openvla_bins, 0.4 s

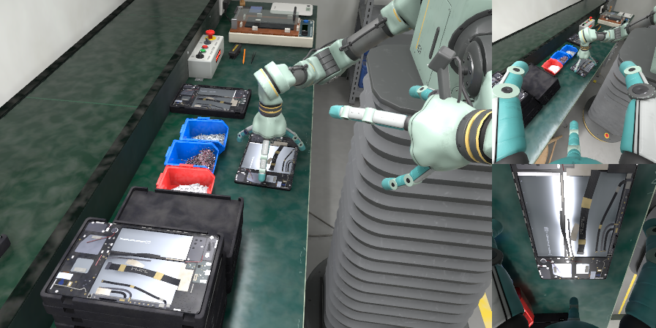R 62 -19 1196, -1 79 62, 75 41 -52, 142, tips 0 -105 130, 90 52 133, -90 52 133. L 198 -49 616, -39 -12 91, 69 -70 20, 142, tips 0 82 147, 71 -41 147, -71 -41 147. Camera 762, 1 -79 -62

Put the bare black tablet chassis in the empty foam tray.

127 143 141 128 128 128 255 128 131 131 128 128 127 128 128 127 128 128 128 128 128 128 255 128 128 128 128 128 128 128 128 128
